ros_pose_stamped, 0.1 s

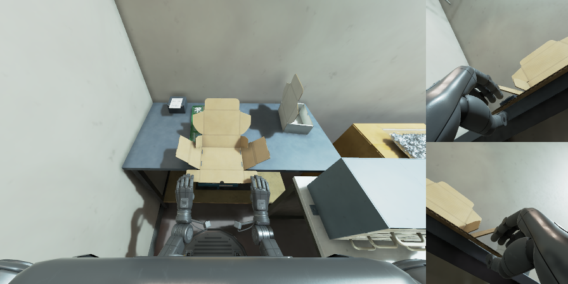R 367 -194 8, 94 -3 -34, 34 0 94, 23, tips 15 29 124, 21 65 125, 4 68 125, -12 67 122, -28 70 109. L 373 106 6, 94 -2 -34, -34 0 -94, 23, tips 15 -29 124, 21 -67 125, 4 -68 125, -12 -68 121, -27 -69 109. Base. Head 0 50. Camera 65 0 664, 64 0 -76, 0 -100 0
right_pose: {position: {x: 0.3669, y: -0.1939, z: 0.0077}, orientation: {x: 0.585, y: 0.572, z: 0.399, w: 0.414}}
right_gripper: {position: 0.0227}
right_thumb: {thumb_x: 0.0153, thumb_y: 0.0288, thumb_z: 0.1238}
right_index: {index_x: 0.0208, index_y: 0.0655, index_z: 0.1249}
right_middle: {middle_x: 0.0044, middle_y: 0.0676, middle_z: 0.1248}
right_ring: {ring_x: -0.0124, ring_y: 0.0674, ring_z: 0.1216}
right_little: {little_x: -0.0276, little_y: 0.0697, little_z: 0.1094}
left_pose: {position: {x: 0.3732, y: 0.1063, z: 0.0063}, orientation: {x: -0.573, y: 0.584, z: -0.412, w: 0.401}}
left_gripper: {position: 0.0232}
left_thumb: {thumb_x: 0.0153, thumb_y: -0.0294, thumb_z: 0.1239}
left_index: {index_x: 0.0211, index_y: -0.0667, index_z: 0.1252}
left_middle: {middle_x: 0.0040, middle_y: -0.0684, middle_z: 0.1251}
left_ring: {ring_x: -0.0122, ring_y: -0.0676, ring_z: 0.1212}
left_little: {little_x: -0.0275, little_y: -0.0695, little_z: 0.1093}
base: {forward: 0.0000, left: 0.0000, turn_left: 0.000}
head: {pan: 0.000, tilt: 0.872}

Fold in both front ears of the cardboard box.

right_pose: {position: {x: 0.3710, y: -0.1938, z: 0.0075}, orientation: {x: 0.586, y: 0.572, z: 0.398, w: 0.413}}
right_gripper: {position: 0.0253}
right_thumb: {thumb_x: 0.0153, thumb_y: 0.0263, thumb_z: 0.1239}
right_index: {index_x: 0.0209, index_y: 0.0664, index_z: 0.1251}
right_middle: {middle_x: 0.0044, middle_y: 0.0679, middle_z: 0.1253}
right_ring: {ring_x: -0.0124, ring_y: 0.0677, ring_z: 0.1217}
right_little: {little_x: -0.0276, little_y: 0.0694, little_z: 0.1094}
left_pose: {position: {x: 0.3773, y: 0.1064, z: 0.0063}, orientation: {x: -0.574, y: 0.585, z: -0.411, w: 0.400}}
left_gripper: {position: 0.0226}
left_thumb: {thumb_x: 0.0151, thumb_y: -0.0288, thumb_z: 0.1238}
left_index: {index_x: 0.0205, index_y: -0.0664, index_z: 0.1252}
left_middle: {middle_x: 0.0041, middle_y: -0.0672, middle_z: 0.1251}
left_ring: {ring_x: -0.0122, ring_y: -0.0674, ring_z: 0.1212}
left_little: {little_x: -0.0275, little_y: -0.0692, little_z: 0.1093}
base: {forward: 0.0000, left: 0.0001, turn_left: 0.000}
